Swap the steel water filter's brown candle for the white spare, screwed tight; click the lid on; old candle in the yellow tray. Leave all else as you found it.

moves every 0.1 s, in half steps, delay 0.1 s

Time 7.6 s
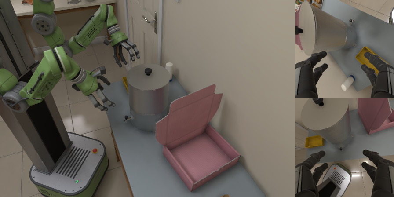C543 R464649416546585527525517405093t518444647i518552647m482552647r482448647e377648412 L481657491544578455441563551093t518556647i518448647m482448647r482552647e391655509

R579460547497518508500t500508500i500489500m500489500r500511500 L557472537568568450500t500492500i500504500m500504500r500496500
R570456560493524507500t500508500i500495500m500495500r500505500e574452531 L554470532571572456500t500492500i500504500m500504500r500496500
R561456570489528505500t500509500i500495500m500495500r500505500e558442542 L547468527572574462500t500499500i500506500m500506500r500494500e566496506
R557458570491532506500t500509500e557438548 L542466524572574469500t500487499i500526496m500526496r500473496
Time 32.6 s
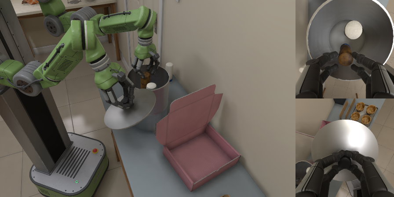C543 R486628382541591489436520426000t520495644i518506645m482505645r482494645e402620405 L501652456500600500406500465034t518524647i518475647m482475646r482525647e433606490

L496500502500608500500
L497500501500610500500
L499498502500610500500
L499498502500610500500e506502499
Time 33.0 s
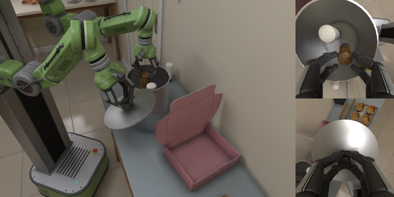C543 R486628382541591489436520426000t520495644i518506645m482505645r482494645e402620405 L501652456500600500411500546034t518524647i518475647m482475646r482525647e434610489

L497498501500610500500
L497500501500610500500e504500498
Re506506499 L497500501500610500500e504496498
L497498501500610500500
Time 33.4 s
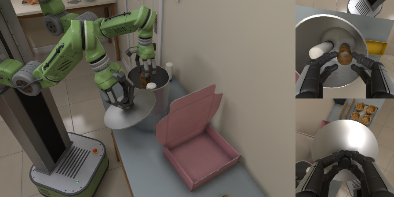C543 R486628382541591489436520426000t520495644i518506645m482505645r482494645e402620405 L501652456500600500465500594034t518524647i518475647m482475646r482525647e434610489

L497498501500610500500e504502498
L499498502500610500500
L496498502500610500500e502502497
L496498502500610500500e501498498
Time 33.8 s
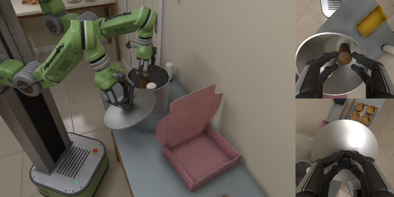C543 R486628382541591489436520426000t520495644i518506645m482505645r482494645e402620405 L501652456500600500546500589034t518524647i518475647m482475646r482525647e434610489

L497498501500610500500e501498498
Re503502499 L497500501500610500500e500496500
L497498501498610499500
L499498502498610499500
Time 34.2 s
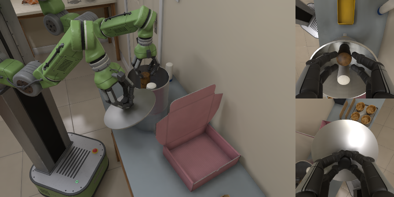C543 R486628382541591489436520426000t520495644i518506645m482505645r482494645e402620405 L501652456500600500599500515034t518524647i518475647m482475646r482525647e434610489

L499498502501610498500
L499498502501610498500
L497498501500610500500
L496500502500608500500
